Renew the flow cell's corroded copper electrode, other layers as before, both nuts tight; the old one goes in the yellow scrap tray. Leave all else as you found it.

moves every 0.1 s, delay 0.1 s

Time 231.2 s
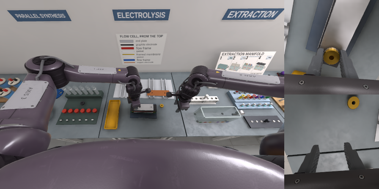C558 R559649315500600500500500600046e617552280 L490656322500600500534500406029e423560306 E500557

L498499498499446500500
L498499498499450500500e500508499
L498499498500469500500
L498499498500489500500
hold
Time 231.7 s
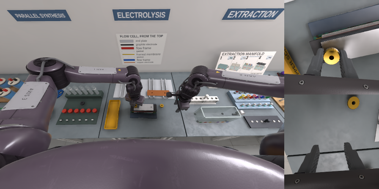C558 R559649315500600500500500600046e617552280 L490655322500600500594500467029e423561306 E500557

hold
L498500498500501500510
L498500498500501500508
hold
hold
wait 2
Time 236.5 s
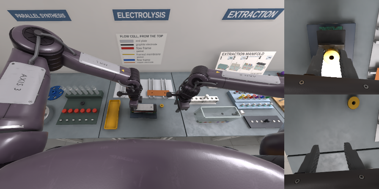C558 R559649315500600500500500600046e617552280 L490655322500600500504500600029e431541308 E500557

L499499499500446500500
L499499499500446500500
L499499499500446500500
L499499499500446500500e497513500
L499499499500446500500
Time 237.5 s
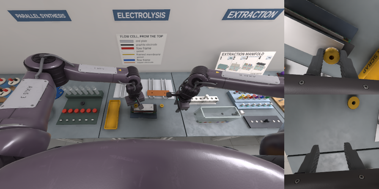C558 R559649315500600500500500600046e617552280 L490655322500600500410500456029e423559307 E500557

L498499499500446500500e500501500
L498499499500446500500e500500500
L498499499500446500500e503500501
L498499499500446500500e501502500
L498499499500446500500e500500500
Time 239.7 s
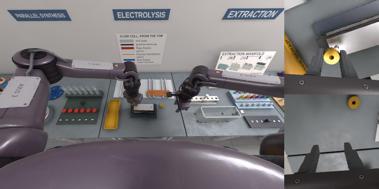C558 R559649315500600500500500600046e617552280 L487649323500600500587500451029e421553306 E500557

L474499510500540500500
L473500510500541500500e486488494
L475502509500539500500e489487495
L478505509500536500500e491497496
L483515507500528500500
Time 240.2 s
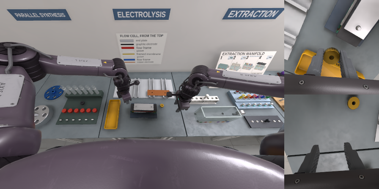C558 R559649315500600500500500600046e617552280 L474649329500600500532500405029e413547303 E500557

L488528504500520500500
L493537502501511500500
L497540500
L499533498
L500521499
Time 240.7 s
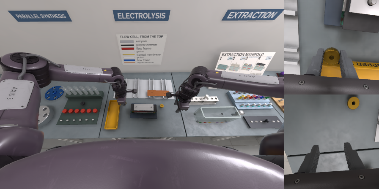C558 R559650315500600500500500600046e617552280 L468667332500600500500500400029e413556303 E500557

L499510499
hold
hold
L500499499500501500500
L500499499
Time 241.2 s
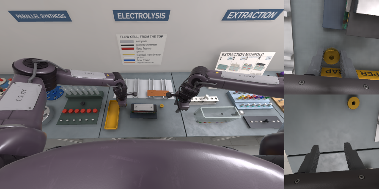C558 R559650315500600500500500600046e617552280 L468673332500600500501500400029e414560303 E500557

hold
hold
L499503499
L499506498
L500506498
L500504499
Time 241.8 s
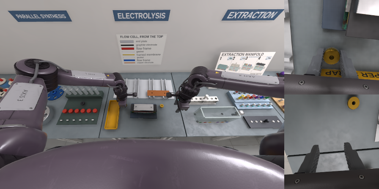C558 R559650315500600500500500600046e617553280 L468674332500600500500500400029e415561303 E500557

hold
L499500499
hold
hold
L499499499500500500517
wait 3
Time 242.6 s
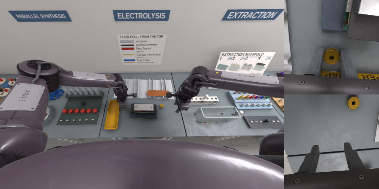C558 R559650315500600500500500600046e617552280 L468676332500600500500500400029e415561303 E500557

hold
hold
L500495499
L500487499
L500476499e496486500
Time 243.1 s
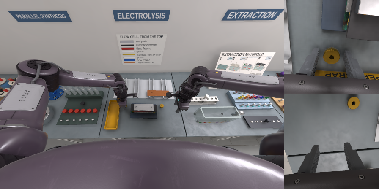C558 R559650315500600500500500600046e617552280 L468675332500600500500500400046e415561303 E500557

L500465499e495478500
L504459497
L512458495
L524465492
L535477488
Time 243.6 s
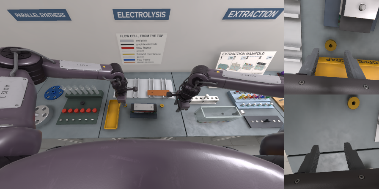C558 R559649315500600500500500600046e617552280 L471655331500600500500500400046e413549303 E500557

L543488486e530499512
L547495485e536500513
L544499485500501500500
L538500487
L528502490
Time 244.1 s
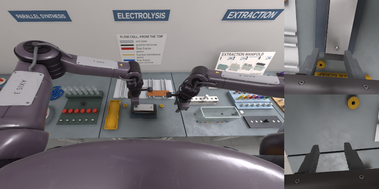C558 R559650316499600500500500600046e617552280 L493650324499600500499500400046e428549308 E500557

L515505493
L506506496
L501503499500500499500
hold
L499499499
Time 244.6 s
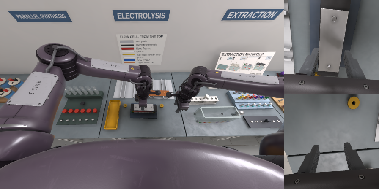C558 R559650315500600500500500600046e617552280 L502652321500600500499500400046e436552310 E500557

hold
hold
L499499499500500500530
hold
hold
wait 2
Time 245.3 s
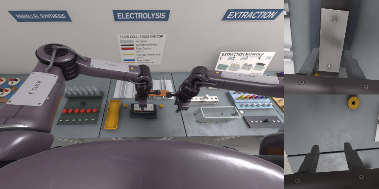C558 R559650315500600500500500600046e617552280 L502652321500600500499500400050e436552310 E500557

hold
hold
hold
L499501499
L499509499500501500500
L499519499
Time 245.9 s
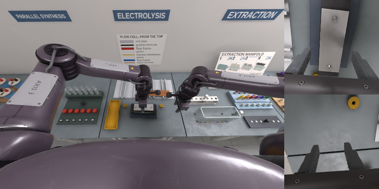C558 R559650315500600500500500600046e617552280 L502652321500600500499500400076e436552310 E500557

L499528499
L499533499e509517500
L499529499
L499520499
L499509499
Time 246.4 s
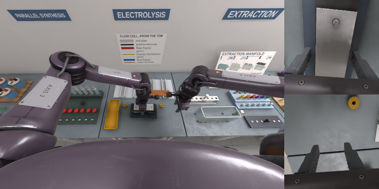C558 R559649315500600500500500600046e617552280 L502666321500600500498500400076e439559310 E500557

hold
hold
L499499499500500500473
hold
hold
hold
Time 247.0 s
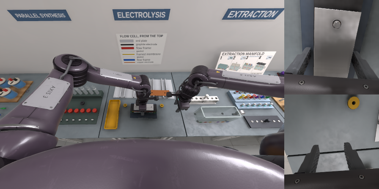C558 R559649316500600500500500600046e617552280 L502668321500600500498500400069e440560309 E500557

hold
hold
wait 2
L499490499
L499480499
L500471499
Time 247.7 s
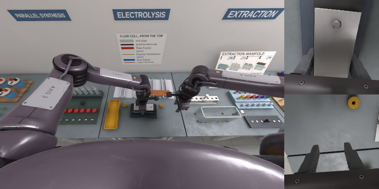C558 R559649315500600500500500600046e617552280 L502667321500600500498500400057e439560309 E500557

L499466499
L495469504
L490477511
L481487522e489487499
L473495532
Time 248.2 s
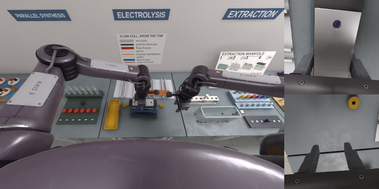C558 R559649316500600500500500600046e617552280 L499652325500600500498500400057e433550309 E500557

L468498539
L466498540
L467497541
L467499540
L469505536
